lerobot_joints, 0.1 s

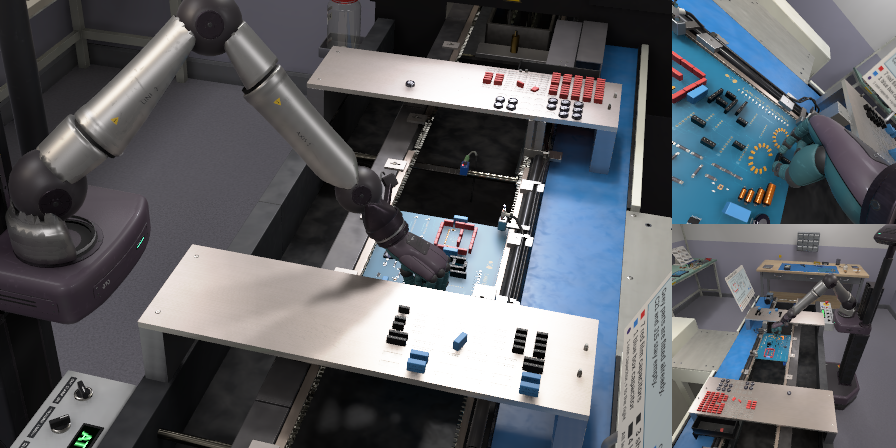R joints -41 51 -25 93 2 4 28, 623 206 162, 3 -1 -100, 100 0 3, 5, tips 15 31 124, 16 60 125, 7 44 66, -10 41 59, -21 41 53. Torso joints 744. Base. Camera 826 -1076 1196, -22 79 -57, 96 28 1
{"j1.pos": -40.9, "j2.pos": 50.7, "j3.pos": -24.7, "j4.pos": 93.0, "j5.pos": 2.4, "j6.pos": 4.2, "j7.pos": 28.0, "grip.pos": 6, "thumb_x.pos": 15.1, "thumb_y.pos": 31.5, "thumb_z.pos": 124.5, "index_x.pos": 15.7, "index_y.pos": 59.6, "index_z.pos": 125.4, "middle_x.pos": 6.7, "middle_y.pos": 44.1, "middle_z.pos": 66.5, "ring_x.pos": -9.9, "ring_y.pos": 41.1, "ring_z.pos": 59.2, "little_x.pos": -21.4, "little_y.pos": 40.9, "little_z.pos": 53.3, "t1.pos": 744.5, "forward.pos": 0.0, "left.pos": 0.0, "turn_left.pos": 0.0}

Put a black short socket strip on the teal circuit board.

{"j1.pos": -41.1, "j2.pos": 50.6, "j3.pos": -24.8, "j4.pos": 93.4, "j5.pos": 2.4, "j6.pos": 4.0, "j7.pos": 28.0, "grip.pos": 0, "thumb_x.pos": 16.4, "thumb_y.pos": 38.0, "thumb_z.pos": 122.8, "index_x.pos": 16.4, "index_y.pos": 54.3, "index_z.pos": 123.9, "middle_x.pos": 6.6, "middle_y.pos": 44.0, "middle_z.pos": 66.3, "ring_x.pos": -10.3, "ring_y.pos": 40.8, "ring_z.pos": 59.7, "little_x.pos": -20.6, "little_y.pos": 40.5, "little_z.pos": 53.9, "t1.pos": 744.5, "forward.pos": 0.0, "left.pos": 0.0, "turn_left.pos": 0.0}
